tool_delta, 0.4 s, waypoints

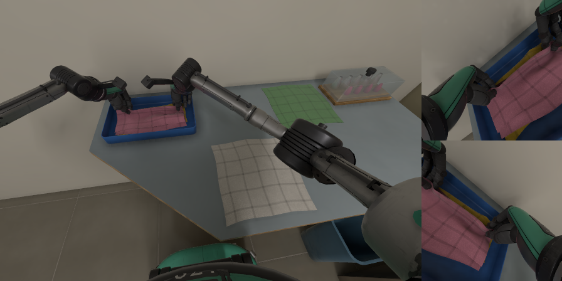R -117 440 495, -7 100 -2, -29 0 96, 0, tips 16 42 125, 25 52 126, 5 50 126, -13 47 122, -28 49 109. L -298 437 464, 9 100 0, 1 0 -100, 0, tips 16 -45 122, 20 -58 125, 4 -54 124, -12 -52 122, -28 -54 109. Base. Head -9 46. Camera 471, 1 80 60, 100 -2 0

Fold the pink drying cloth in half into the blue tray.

R499504503500500500501t502528487i494483493m500493496r500500500l500500500 L498496503500500500501t502483492i499514495m500504498r500500500l500500500 B500500500 E499500
